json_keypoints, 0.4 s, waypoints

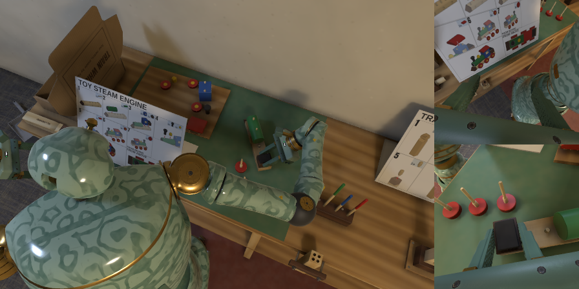R 157 -533 58, 15 67 -72, 98 -22 0, 37. L 369 143 218, -5 -71 -70, -100 7 0, 84. Base. Camera -233 -185 1131, 42 -18 -89, -40 -91 -1
{"right": {"points": [138.7, -614.0, 144.3, 129.0, -527.0, 57.5, 184.6, -539.2, 57.6]}, "left": {"points": [374.9, 228.4, 302.7, 317.3, 147.0, 218.1, 421.0, 139.5, 218.6]}, "base": [0.0, 0.0, 0.000]}

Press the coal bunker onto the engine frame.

{"right": {"points": [138.8, -614.1, 134.3, 133.9, -528.2, 47.4, 179.9, -538.3, 47.6]}, "left": {"points": [375.1, 228.5, 302.6, 317.5, 147.1, 218.0, 421.2, 139.6, 218.5]}}
